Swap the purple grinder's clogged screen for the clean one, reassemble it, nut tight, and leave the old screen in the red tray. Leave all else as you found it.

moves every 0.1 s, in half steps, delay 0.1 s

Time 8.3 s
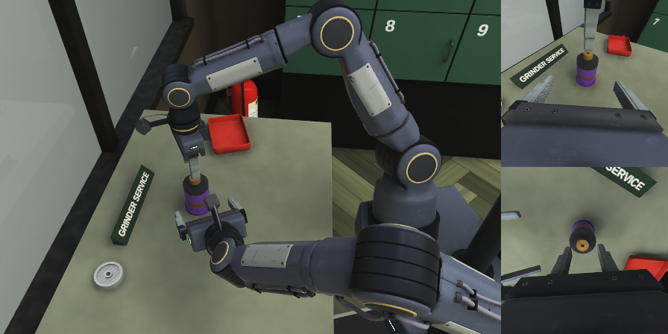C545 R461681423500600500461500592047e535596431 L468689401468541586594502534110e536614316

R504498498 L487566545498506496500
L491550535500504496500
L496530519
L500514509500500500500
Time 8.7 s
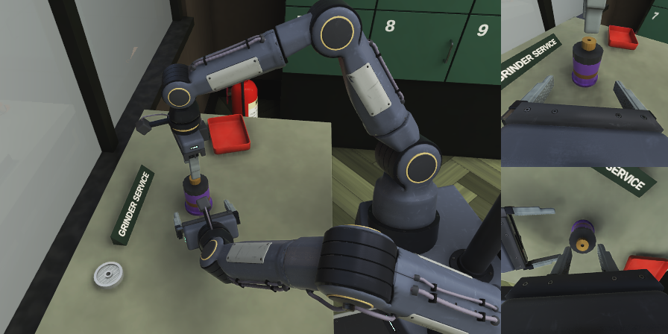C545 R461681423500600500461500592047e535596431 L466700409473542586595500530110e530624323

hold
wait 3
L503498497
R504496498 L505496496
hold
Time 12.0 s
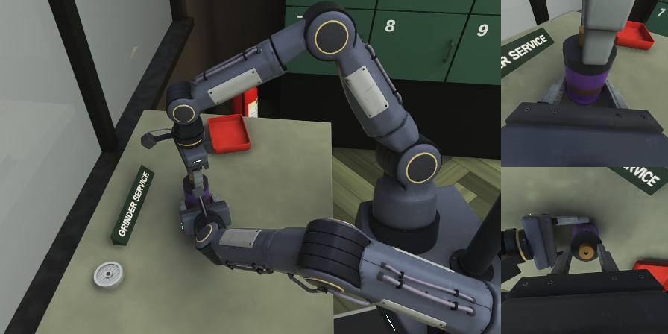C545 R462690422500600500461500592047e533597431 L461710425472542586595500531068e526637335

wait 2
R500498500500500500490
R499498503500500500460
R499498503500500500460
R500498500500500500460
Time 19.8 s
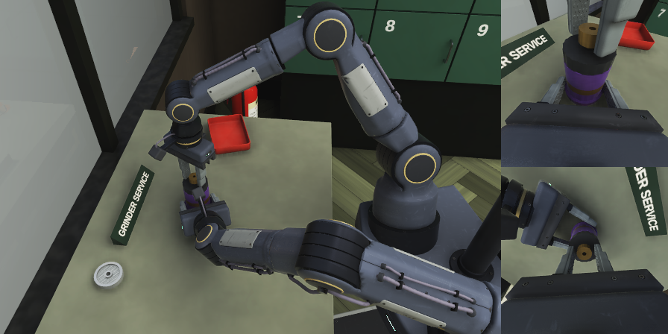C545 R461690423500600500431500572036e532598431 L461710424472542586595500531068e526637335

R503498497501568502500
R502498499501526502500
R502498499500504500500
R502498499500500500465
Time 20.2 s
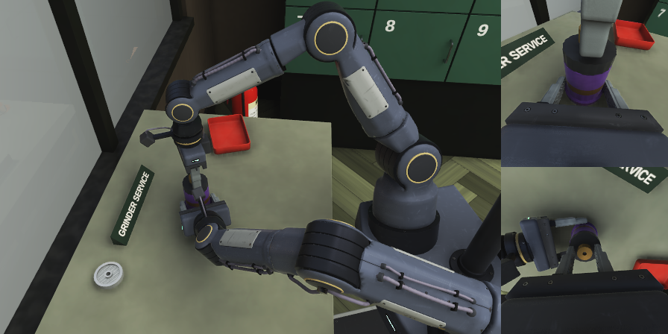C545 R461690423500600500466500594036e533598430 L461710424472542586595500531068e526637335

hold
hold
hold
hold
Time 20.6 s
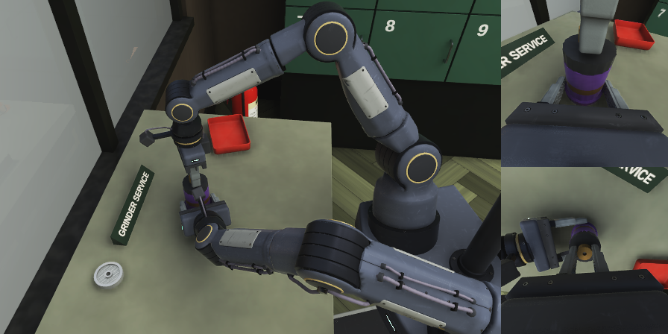C545 R461690423500600500466500594026e533598430 L461710424472542586595500531068e526637335

hold
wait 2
R504498498500454500500
R504498498500408500500
R504498498500384500500
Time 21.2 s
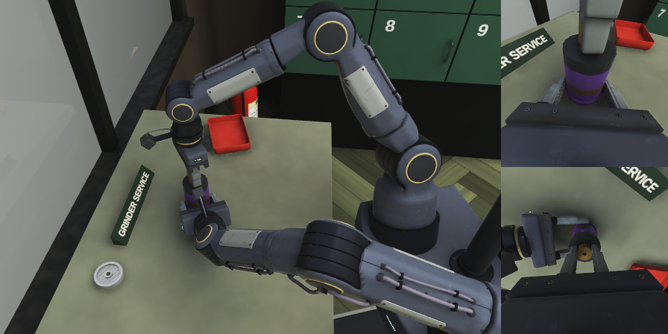C545 R461690423500600500438500578026e533598432 L461710424472542586595500531068e526637335

R502498499500386500500
R502498499502384499500
R503498501502384499500e494512527
R503498501500386500500
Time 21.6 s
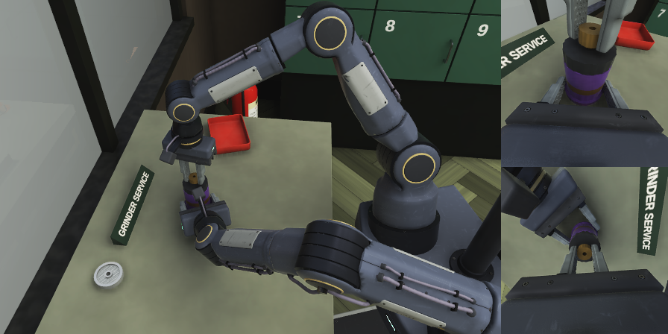C545 R462690423500600500400500508026e533599437 L461710424472542586595500531068e526637335

R501498502500386500500
R500498500502386499500
R500498500502384499500
R500498500500386500500
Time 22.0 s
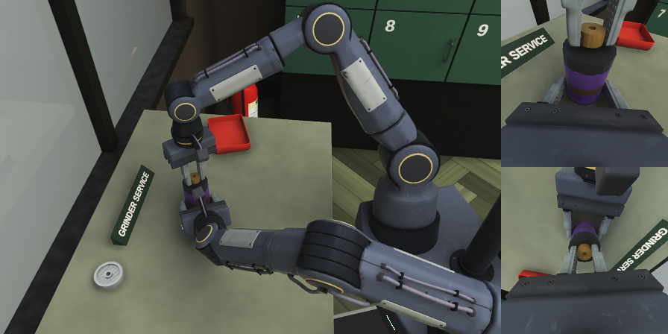C545 R462689423500600500427500431026e532601441 L461710425472542586595499531068e526637335

R500498500500386500500
R500498500501384502500e494516522
R499498498501384502500
R499498498500384500500
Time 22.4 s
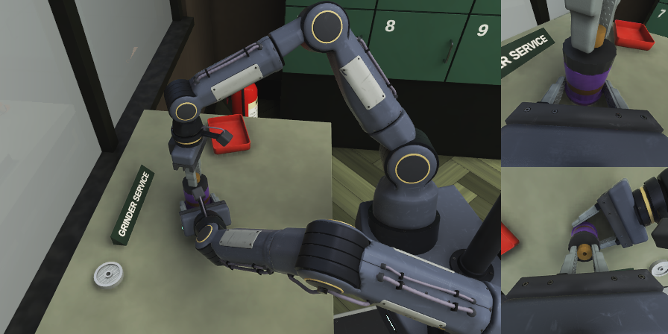C545 R462689423500600500501500400026e532604446 L461710425472542586595500531068e526637335

R499498498501384502500
R499498498501386502500
R499498498500386500500
R500498496500386500500e492518521
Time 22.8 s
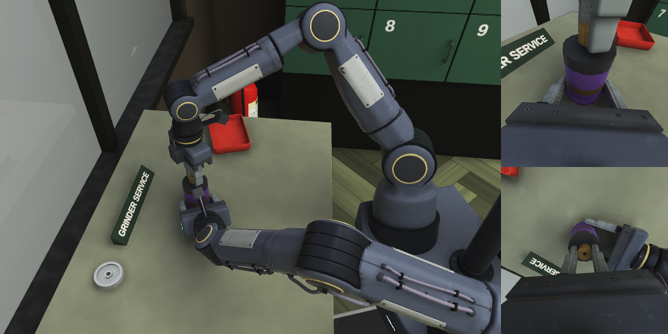C545 R462689423501600500575499433026e531606449 L461710425472542586595500531068e526637335

R500498496501386502500
R500498496500386500500
R500498496500386500500
R501498497498386501500
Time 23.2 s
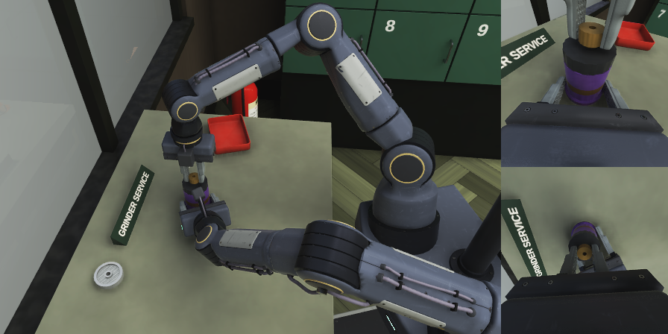C545 R461689423500600500600500509026e531609453 L461710424472542586595500531068e526637335

R503498497498384501500e494522522
R503498497500384500500
R503498497500386500500
R503498497500386500500
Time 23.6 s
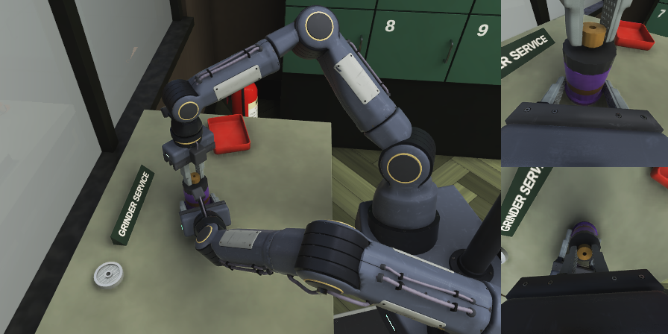C545 R461689423500600500561500580026e530613457 L461710424472542586595500531068e526637335

R503498497500384500500e493524518
R503498497500384500500
R504498498499394498510
R504498498499430498500
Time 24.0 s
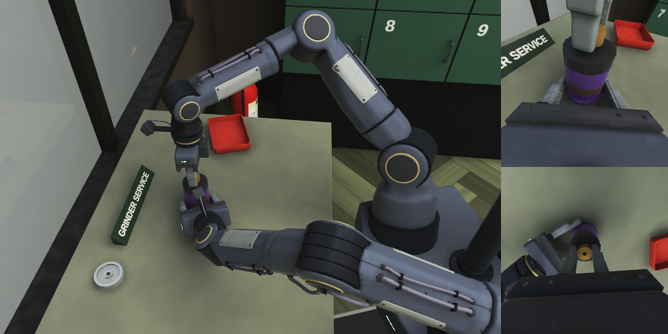C545 R461689423500600500484500599026e529617460 L461710424472542586595500531068e526637335

R504498498500474500500
hold
R502498499500500500500
hold
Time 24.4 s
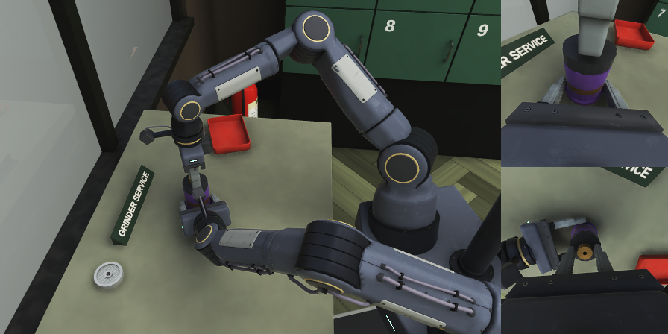C545 R461689423500600500472500596036e529617461 L461710424472542586595500531068e526637335

hold
hold
R502498499500546500500
R502498499500592500500
R501498497500612500500e501486487
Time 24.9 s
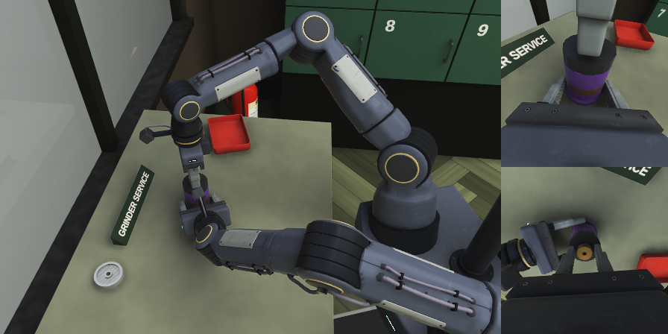C545 R461689423500600500494500600036e529615459 L461710424472542586595500531068e526637335

R504498498500614500500
R502498499501616502500
R502496499501614502500
R504498498500616500500
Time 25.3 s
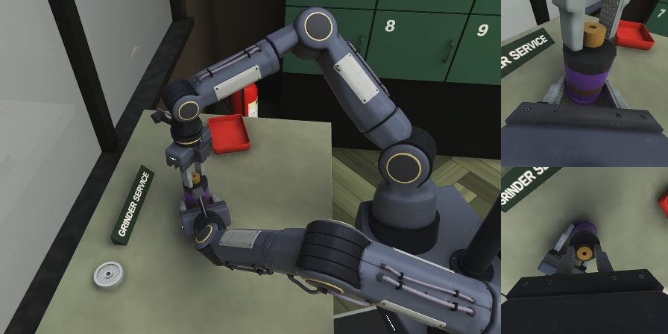C545 R461689423500600500569500572036e530611456 L461710424472542586595500531068e526637335

R502498499500614500500e500490485
R502498499500616500500
R502498499500614500500
R503498497500616500500
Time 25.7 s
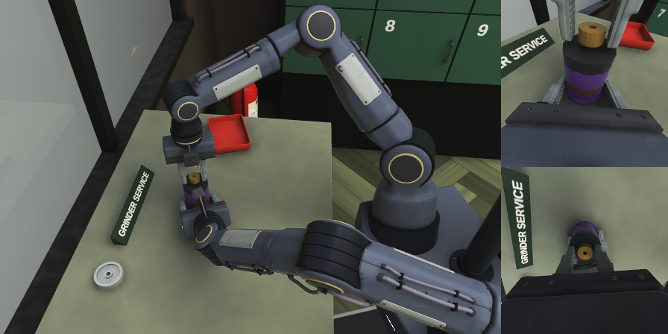C545 R461689423500600500600500498036e531608452 L461710424472542586595500531068e526637335

R503498497500614500500
R502498499500614500500
R502498499501614502500e500492485
R502498499501616502500
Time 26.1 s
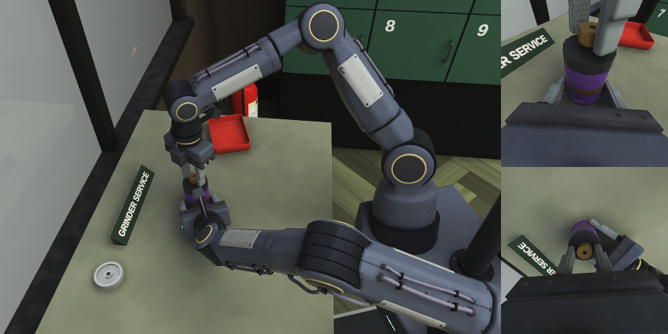C545 R461689423500600500566500425036e532605448 L461710424472542586595500531068e526637335

R504498498500614500500
R504498498500616500500
R502498499500616500500
R502498499500616500500
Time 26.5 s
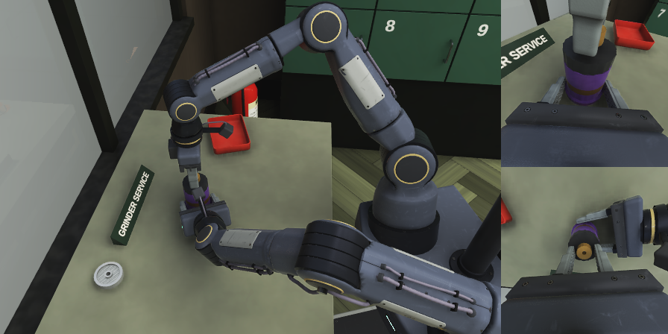C545 R461689423500600500490500401036e532603444 L461710424472542586595500531068e526637335

R502498499500614500500
R502498499501614502500e500494485
R502496499501614502500
R504498498498616501500
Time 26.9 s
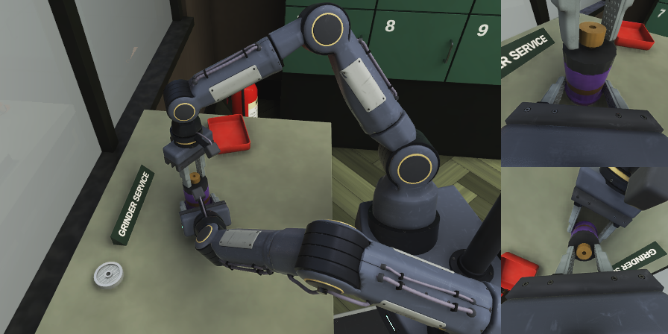C545 R461689423500600500420500440036e532601440 L461710424472542586595500531068e526637335

R504498498500616500500
R504498498500614500500
R501498497501616502500
R502498499501614502500
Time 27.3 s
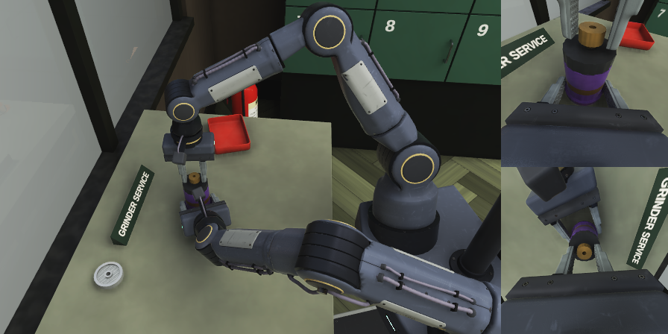C545 R462689423500600500402500519036e533599435 L461710424472542586595500531068e526637335

R502498499500616500500e496496482
R504498498500616500500
R503498497500608500500
R501498497500568500500
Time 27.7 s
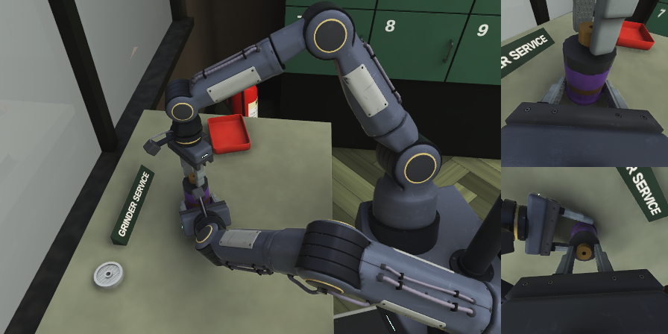C545 R462689423500600500447500585036e533598431 L461710424472542586595500531068e526637335

R502498499501528502500
hold
R502498499500500500465
hold
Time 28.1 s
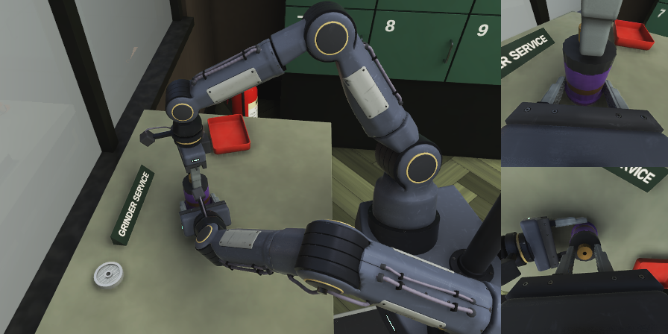C545 R462689423500600500466500594036e533597430 L461710424472542586595500531068e526637335

hold
hold
hold
hold
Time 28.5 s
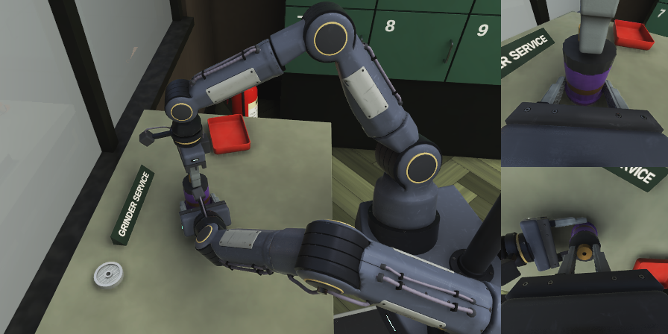C545 R461689423500600500466500594026e532598430 L461710424472542586595500531068e526637335

hold
hold
R504498498500454500500
R504498498500408500500
R502498499500384500500
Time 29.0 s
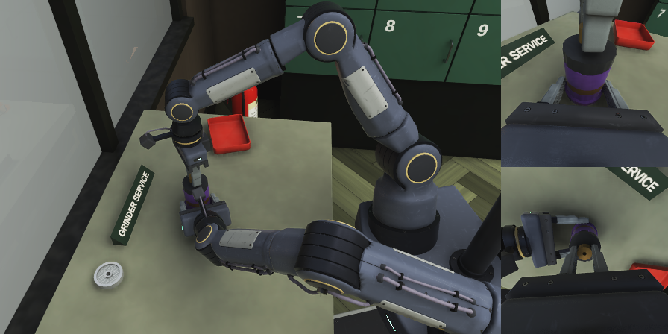C545 R461689423500600500438500578025e533598432 L461710424472542586595500531068e526637335

R502498499500386500500e497510528
R502498499500384500500
R502498499500384500500
R502498499500384500500
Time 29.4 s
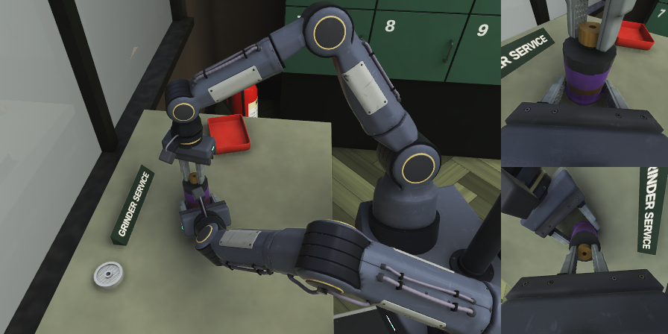C545 R462689423500600500400500508025e532600437 L461710424472542586595500531068e526637335

R502498499500386500500
R500498500500384500500
R500498500500384500500
R500498500500386500500e495514524
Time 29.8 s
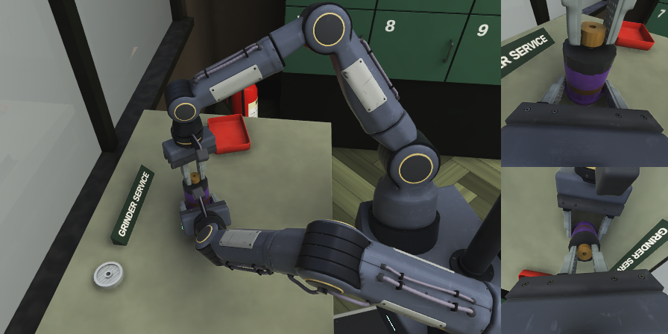C545 R462689423500600500427500431025e532601441 L461710424472542586595500531068e526637335

R500498500500386500500
R500498500500386500500
R499498498500386500500
R499498498500388500500
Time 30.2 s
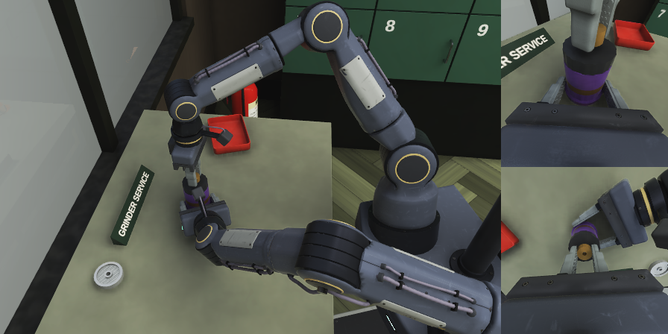C545 R462689423500600500501500400025e532603445 L461710425472542586595499531068e526637335

R499498498500386500500e494516522
R501498497500384500500
R501498497500384500500
R501498497500384500500
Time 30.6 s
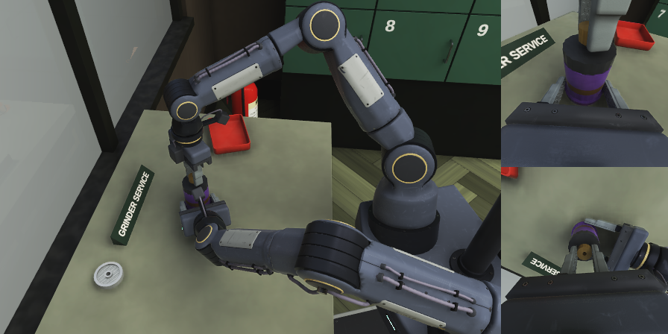C545 R462689423500600500574500433025e532606449 L461710424472542586595499531068e526637335

R501496497500384500500
R501496497500384500500e494520520
R501496497500384500500
R501494497500388500500
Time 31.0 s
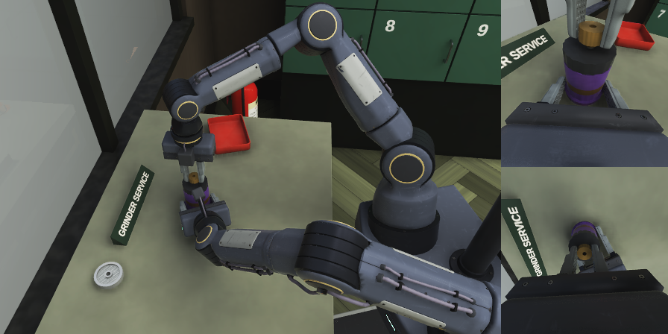C545 R461689423500600500600500509025e531609453 L461710424472542586595500531068e526637335

R503494497500384500500
R503494497500382500500
R503492497500386500500e494522520
R503492497500386500500e494524520
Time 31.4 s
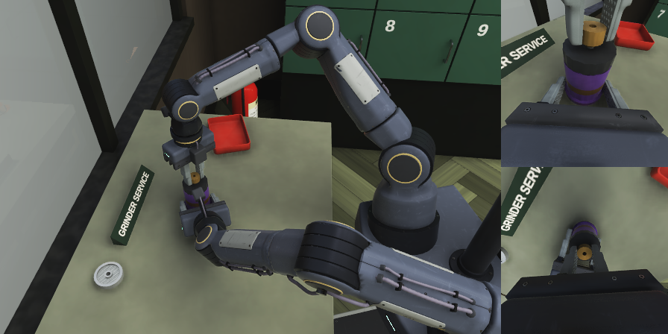C545 R461689423500600500560500580025e530613457 L461710424472541587595500531068e526637335

R504492498500386500500e495522518
R503490497500386500500e494520516
R502490499500392500500
R502492499500432500500
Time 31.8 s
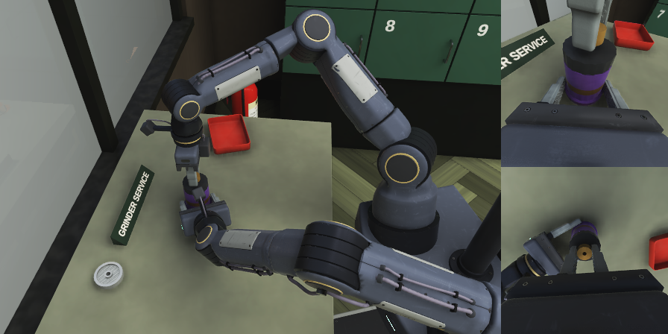C545 R461689423500600500484500599025e529617461 L461710425472541587595500531068e526637334

R502492499
R504492498500496500500
hold
hold
R501490497500500500510
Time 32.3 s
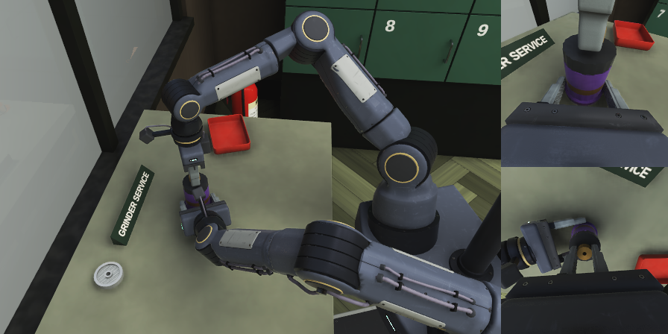C545 R461689423500600500473500596025e529617461 L461710425472542587595500531068e526637335

hold
hold
R504492498
R504500500500508500500 L504504498
R503502501500546500500
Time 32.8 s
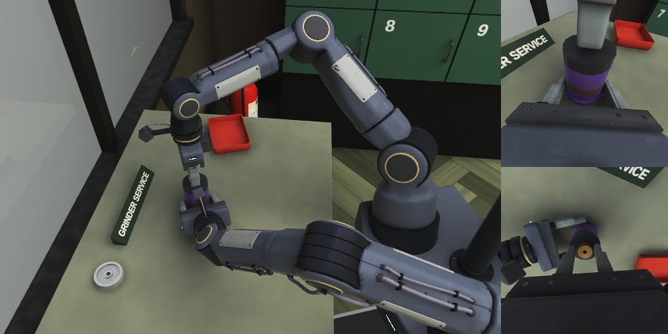C545 R461688423500600500473500596035e529617461 L461710424472542586595500531068e526637335

R502500499500588500500
R504498498500610500500
R502500499500612500500e502486486
R502500499500616500500
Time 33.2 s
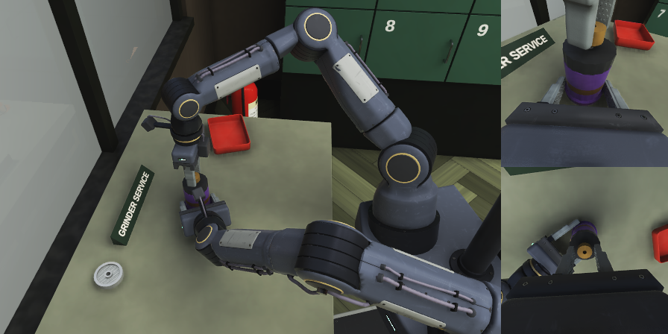C545 R462688423500600500533500594035e530613458 L461710424472542586595500531068e526637335

R501500497500616500500
R502498499501616502500
R504498498501614502500
R504498498500616500500e501490487
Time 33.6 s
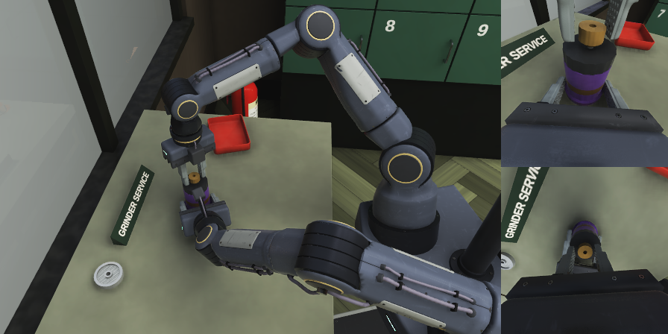C545 R461688423500600500592500539035e531609454 L461710424472542586595500531068e526637335

R502498499500614500500
R502498499500614500500
R502498499500614500500
R504498498500616500500
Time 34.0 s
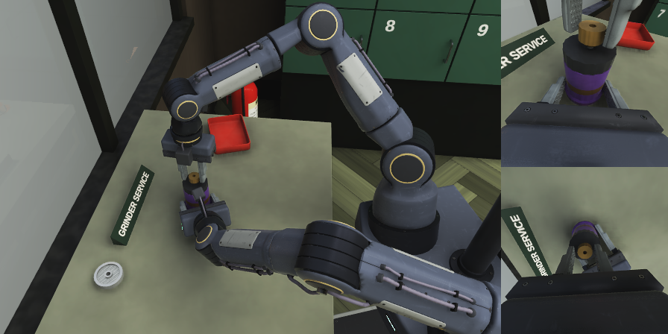C545 R461688423500600500591500459035e531607450 L461710424472542586595500531068e526637335

R502498499500614500500
R502498499501614502500
R502498499501614502500e500492485
R504498498500614500500
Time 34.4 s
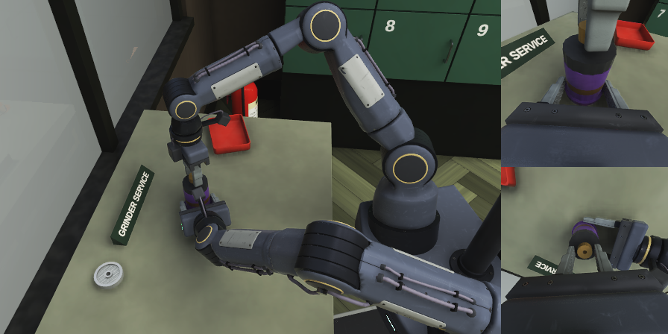C545 R461688423500600500531500405035e532604446 L461710424472542586595500531068e526637335

R502500499500614500500
R502500499500614500500
R502498499500614500500
R504498498501616502500
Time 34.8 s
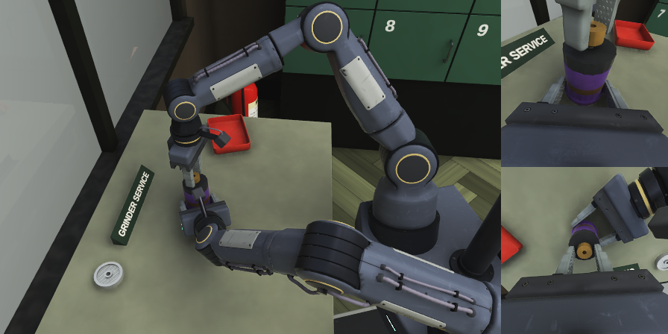C545 R461689423501600500452500412035e532602442 L461710424472542586595500531068e526637335

R503498497501616502500
R501498497499614503500e500496485
R502498499500614500500
R503500501500614500500
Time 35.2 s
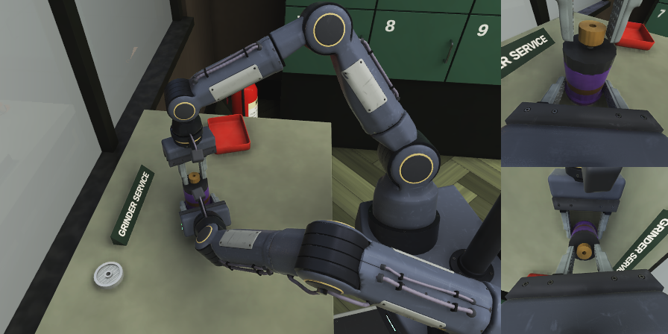C545 R461689423500600500403500477035e533600438 L461710424472542586595500531068e526637335

R503498497500614500500
R504498498501616502500
R502498499501614502500
R502500499500614500500e497496484
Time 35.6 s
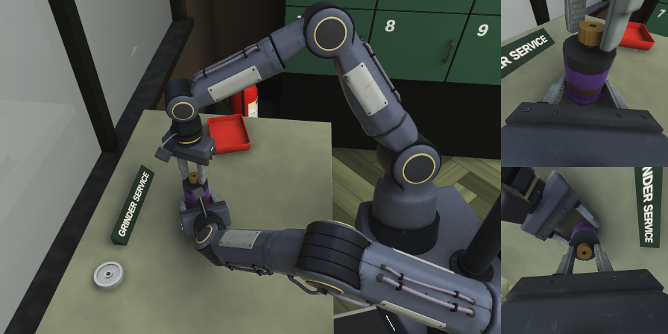C545 R462689423500600500417500556035e533598433 L461710424472542587595500531068e526637335

R501500497500606500500
R502498499500568500500
R504498498501528502500
R503498501
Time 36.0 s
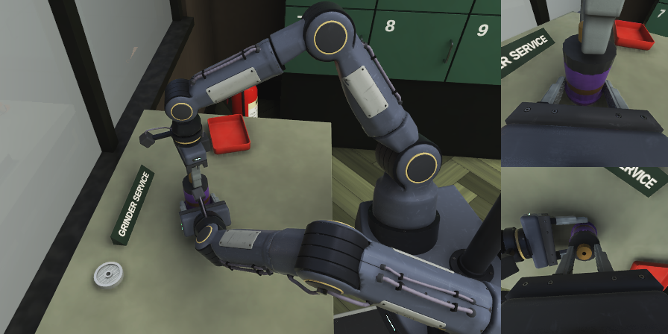C545 R461689423500600500464500593035e533598431 L461710424472542587595500531068e526637335

R502498499500500500465
hold
hold
hold
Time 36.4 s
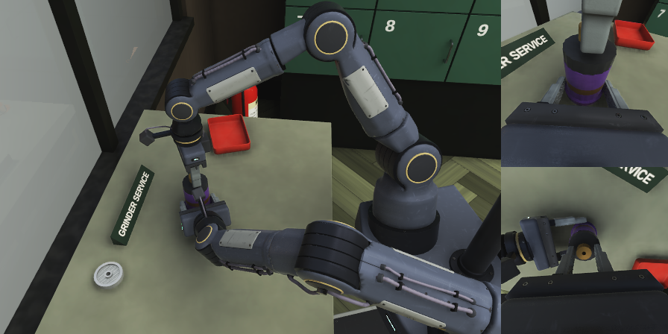C545 R461689423500600500465500594035e533598431 L461710424472542587595500531068e526637335

hold
hold
hold
hold
R502498499500454500500
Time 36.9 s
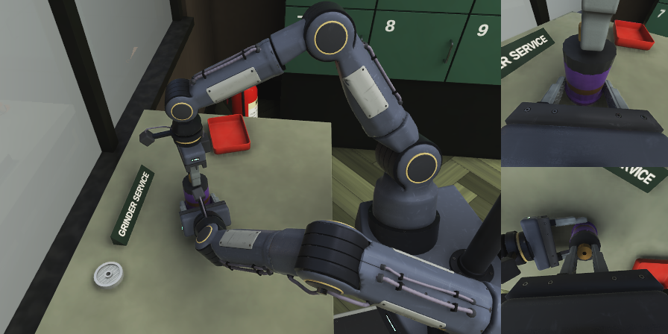C545 R461689423500600500465500594025e533598431 L461710424472542587595500531068e526637335

R502498499500408500500
R502498499500388500500
R502498499500386500500
R502498499500384500500
